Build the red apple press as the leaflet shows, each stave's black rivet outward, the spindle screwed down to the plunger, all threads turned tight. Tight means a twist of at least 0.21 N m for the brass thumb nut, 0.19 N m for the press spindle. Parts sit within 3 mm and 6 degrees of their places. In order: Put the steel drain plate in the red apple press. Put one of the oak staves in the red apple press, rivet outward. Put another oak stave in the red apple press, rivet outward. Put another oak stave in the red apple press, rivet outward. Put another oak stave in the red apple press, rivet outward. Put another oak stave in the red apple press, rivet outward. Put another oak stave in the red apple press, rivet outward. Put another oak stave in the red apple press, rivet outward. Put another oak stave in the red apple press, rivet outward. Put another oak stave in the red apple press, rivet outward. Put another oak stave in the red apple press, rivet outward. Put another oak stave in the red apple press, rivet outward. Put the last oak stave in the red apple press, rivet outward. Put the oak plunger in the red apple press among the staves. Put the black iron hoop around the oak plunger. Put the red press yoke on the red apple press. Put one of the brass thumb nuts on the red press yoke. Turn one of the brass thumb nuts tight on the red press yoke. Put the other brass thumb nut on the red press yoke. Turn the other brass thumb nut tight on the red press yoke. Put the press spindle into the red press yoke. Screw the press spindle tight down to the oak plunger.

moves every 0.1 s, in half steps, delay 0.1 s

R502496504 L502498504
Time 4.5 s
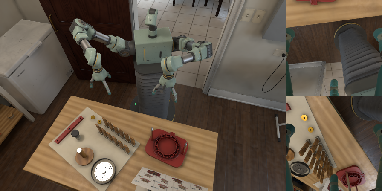C554 R422741445500600500600500509142t500418647i571541647m429541647e390673508 L525732421500600500400500491142t500582647i571459647m429459647e581686464

R502492504 L502492504
R502480504e501482493 L502480504e496484497
R502462504e503464492 L504462503e496466497
R504440503e504446494 L504442503e496448497
R504426503e506436495 L504428503e494436501
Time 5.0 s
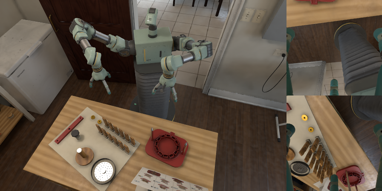C554 R422739445500600500600500509142t500418647i571541647m429541647e390671508 L525730421500600500400500491142t500582647i571459647m429459647e580684464

R504426503e506436495 L502428504e494436501
R502430504e504438496 L502432504e493438499
R502438504e503440492 L502438504e495444498
R501442502e501442493 L502440504e496444497
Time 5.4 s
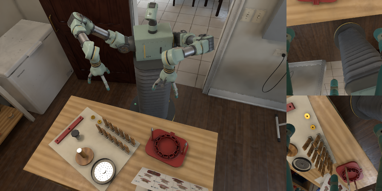C554 R422728445500600500600500509142t500418647i571541647m429541647e390661508 L525719421500600500400500490142t500582647i571459647m429459647e580674464

R501446502e500444491 L502446504e498448496
R502456504e496450488 L502456504e501454493
hold
hold
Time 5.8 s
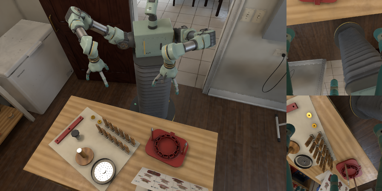C554 R422720445500600500600500509142t500418647i571541647m429541647e390652508 L525711421500600500400500491142t500582647i571459647m429459647e580666464

hold
hold
hold
hold
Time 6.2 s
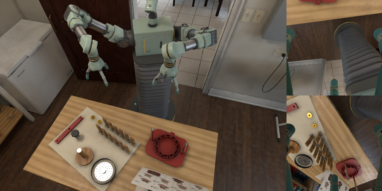C554 R422719445500600500600500509142t500418647i571541647m429541647e389650508 L525710421500600500400500491142t500582647i571459647m429459647e581664463

hold
B501499504
B504495514
R503496501 B508490528
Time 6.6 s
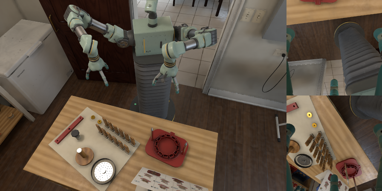C554 R422719445500600500599500510142t500418647i571541647m429541647e390650508 L526709422500600500401500490142t500582647i571459647m429459647e581664464

B513486542
B517482554
B520479565
B522477572
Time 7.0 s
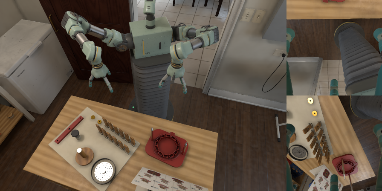C554 R430719428500600500597500523142t500418647i571541647m429541647e390650489 L536709418500600500403500477142t500582647i571459647m429459647e584664467

B523476577
B524475578
B524475577
B522476573
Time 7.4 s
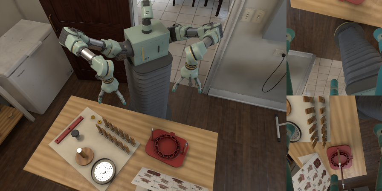C554 R449719403500600500590500544142t500418647i571541647m429541647e396650455 L554709417500600500410500456142t500582647i571459647m429459647e591664475

B520479566
B517482556
B513486544
B509490531
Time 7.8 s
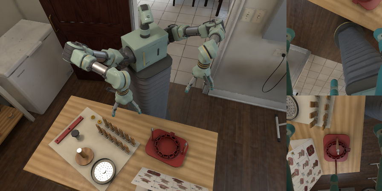C554 R468719385500600500581500559142t500418647i571541647m429541647e407650426 L569710418500600501419500441142t500582647i571459647m429459647e595664483

B505494517
hold
hold
hold
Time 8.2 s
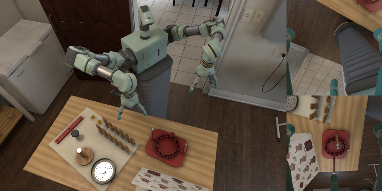C554 R473718382500600500578500563142t500418647i571541647m429541647e411650417 L573709420500600500422500437142t500582647i571459647m429459647e596664486

hold
hold
hold
hold
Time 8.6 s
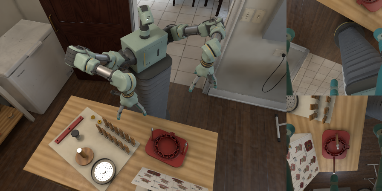C554 R473719382500600500578500563142t500418647i571541647m429541647e412650417 L572709419500600500422500437142t500582647i571459647m429459647e595664485

hold
hold
hold
R496496502 L500498504
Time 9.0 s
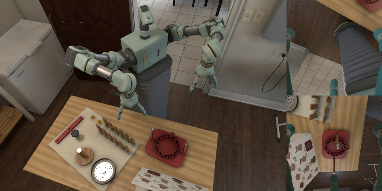C554 R473718382500600500578500563142t500418647i571541647m429541647e411650417 L572709419500600500422500437142t500582647i571459647m429459647e595664485

R492496497499500498500
R484494490
R472492485496500496500
R458490479496500496500
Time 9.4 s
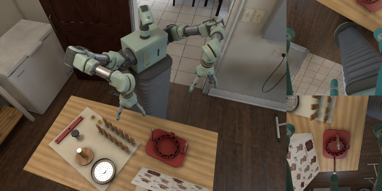C554 R471718381501600500578499563142t500418647i571541647m429541647e411651417 L573709419500600500422500437142t500582647i571459647m429459647e595664485

R446490473493500495500
R435490468492500493500
R424492464494498492500
R416498462493498490500
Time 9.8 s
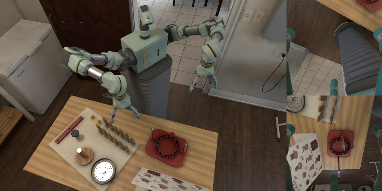C554 R463717376505600496578499563142t500418647i571541647m429541647e404654420 L572709419500600500422500437142t500582647i571459647m429459647e595664485

R409506461493496490500
R402514462493494490500
R399524464495492489500e435568513
R399534464495490489500e437578509
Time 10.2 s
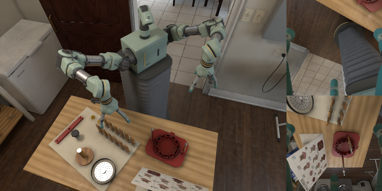C554 R449718370511599493576496564142t500418647i571541647m429541647e394661423 L572709419500600500422500437142t500582647i571459647m429459647e595664485

R402546466497488490500e441588503
R410558467497484490500e449594497
R419570469498480492500e457598490
R433580469499476494500e465602484
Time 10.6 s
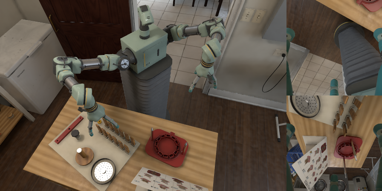C554 R434726364518598493571492570142t500418647i571541647m429541647e384674425 L572709419500600500422500437142t500582647i571459647m429459647e595664485

R447588471501472493500e478602473
R463592471502466495500e487606466
R481594471502462495500e498602461
R496594470501458497500e512598449
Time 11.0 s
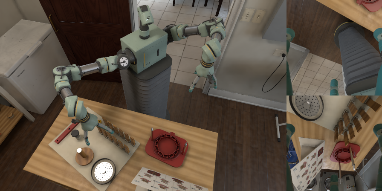C554 R426740358523597496559489580142t500418647i571541647m429541647e378689423 L572709419500600500422500437142t500582647i571459647m429459647e595664485

R512588470500456500500e520592447
R524580468499454503500e532582439
R537570466497452504500e542570436
R545560464496450506500
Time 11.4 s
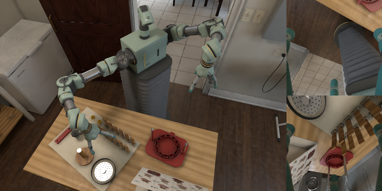C554 R427754353524597502539488591142t500418647i571541647m429541647e380703416 L572709419500600500422500437142t500582647i571459647m429459647e596664485

R549548464495450507500
R549536464494450510500e558534437 Le495500494
R549524464492452511500e560522441
R548512462491452513500e560510441
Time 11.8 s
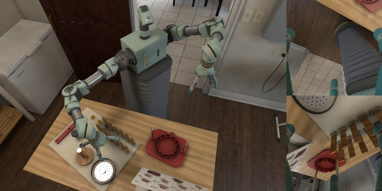C554 R434762347520598506515491598142t500418647i571541647m429541647e388711407 L573709419500600500422500437142t500582647i571459647m429459647e595664485

R548502462489452514500e565500443 Le496502493
R543494465490458516500e559494448
R537486468491462513500e554488457 Le495502494
R530482471491468513500e551486463
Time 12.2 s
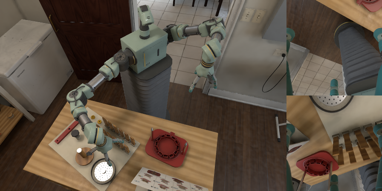C554 R441763341511599505490496599142t500418647i571541647m429541647e396712399 L573709419500600500422500437142t500582647i571459647m429459647e596664485

R525478474491472513500e546482470
R519478479493476513500e542480472
R516478483494480510500
R511482486496484509500
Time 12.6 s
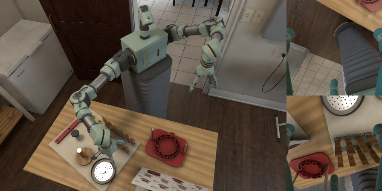C554 R445760337504600502475499597142t500418647i571541647m429541647e402710394 L572709419500600500422500437142t500582647i571459647m429459647e595663485

R509484491496490506500
R504490496497494504500
hold
hold
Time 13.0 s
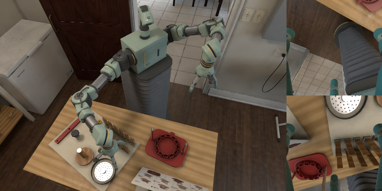C554 R446759334500600501470500595142t500418647i571541647m429541647e405708392 L573709419500600500422500437142t500582647i571459647m429459647e595663485

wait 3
R501494506
R502492508
hold
hold
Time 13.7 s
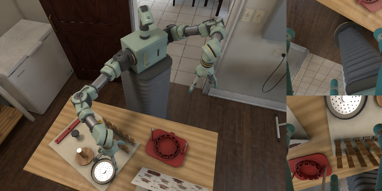C554 R446758335500600500470500595142t500418647i571541647m429541647e405708392 L572709419500600500422500437142t500582647i571459647m429459647e595663485

hold
R496502502t500501500i499500500m501500500 L501498506500498500500
R478528496t500509500i492496500m508496500 L506500521498490501500
R453562488t500512500i490494500m510494500 L516504541495478503500
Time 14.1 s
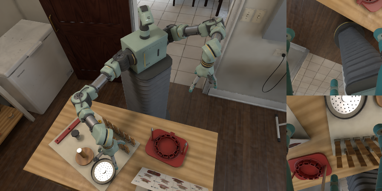C554 R446758335500600500470500595142t500419647i570541647m430541647e405708393 L573709419500600500422500437142t500582647i571459647m429459647e595663485

R428600478t500511500i491494500m509494500 L530510572492458506500
R414626472t500508499i491495499m509495499 L542514602488440511500
R408642468t500506500i491495500m509495500 L552518626487426513500
R410650467t500505500i491495500m509495500 L557518639486420516500
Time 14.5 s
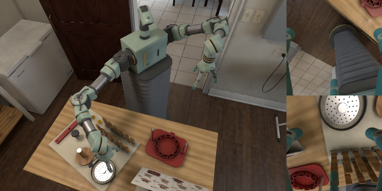C554 R435774331500600501470499595117t500433647i558533647m442533647e403712394 L577711430497600495438495422142t500582647i571459647m429459647e604666494

R421654473t500506500i490494500m510494500 L559520643487416518500
R435650477t500507500i490494500m510494500 L559520645488414522500e579572653
R457610486496502502500t500508500i490494500m510494500 L559522643489414523500
R477564494t500508500i490494500m510494500 L558522646491414527500
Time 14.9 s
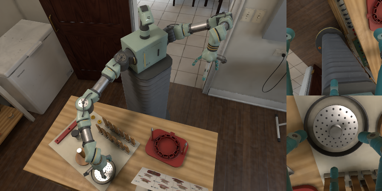C554 R424798326500600501470499595095t500440647i546527647m454527647e406720393 L586714451492599485479484404142t500582647i571459647m429459647e619675517

Rt500508500i490494500m510494500 L558522646492414529500
Rt500508500i490494500m510494500 L559520647493416530500
Rt500508500i489494500m511494500 L559522647496416531500
Rt500511500i490494500m510494500 L559522647497418533500
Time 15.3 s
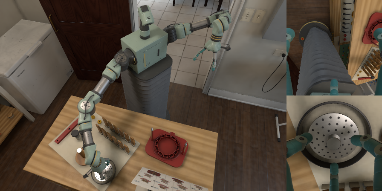C554 R422803325500600500470500595071t500450647i535520647m465520647e408724392 L595718472486596475526479406142t500582647i571459647m429459647e626687545

Rt500512500i495497500m505497500 L559522645498418537500
Rt500512500i496498500m504498500 L559522643497420539500
Rt500509500i499499500m501499500 L559522643498420541500
Rt500507498i488493496m512493496 L557522644498422541500
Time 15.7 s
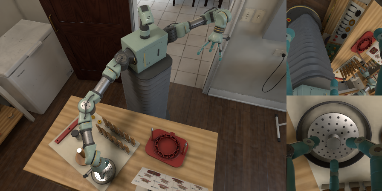C554 R422803325500600500470500596051t500463647i528516647m472516647e408724392 L604721494481592466567487427142t500582647i571459647m429459647e622699573

Rt500503500i499500500m501500500 L558522646502422544500
Rt500508498i491495497m509495497 L557522644503424546500
Rt500502501i505503502m495503502 L557522639504428547500e415552599
Ri504502501m496502501 L553520632505432545500e424542581
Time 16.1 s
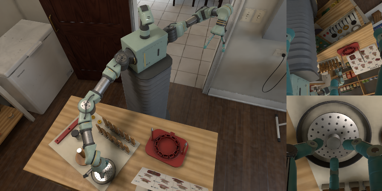C554 R422803325500600500470500596036t500471646i521512645m479512645e408724392 L613725516476587456592506461142t500582647i571459647m429459647e609710596

Rt500498501 L544518610504444538500e439532557
L534514586504458530500e455522540
L520506553503474519500
hold
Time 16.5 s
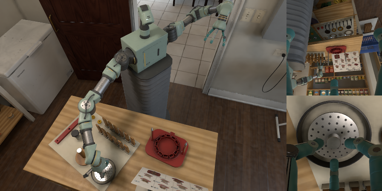C554 R422803325500600500470500596044t500470647i526515647m474515647e408724392 L620727532472582450596526490142t500582647i571459647m429459647e598716607

hold
L500498504
hold
hold
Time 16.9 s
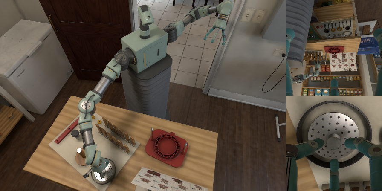C554 R422803325500600500470500596044t500470647i526515647m474515647e408724392 L621728534472582450595529494142t500582647i571459647m429459647e597717608

hold
hold
R498498501
L497496504
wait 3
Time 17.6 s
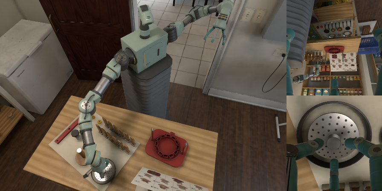C554 R422803325500600500470500596044t500470647i526515647m474515647e408724391 L621728534472582450595529494142t500582647i571459647m429459647e597717608

R498510501
R500524500
R500538500
R500542500
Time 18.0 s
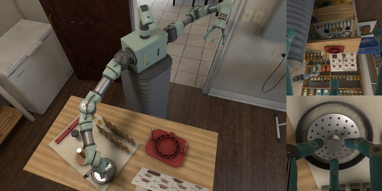C554 R422805325500600500470500596044t500470647i526515647m474515647e409725391 L621728535472582450595529494142t500582647i571459647m429459647e597717608

R500530500
hold
R499504503
Rt500504500i496498500m504498500
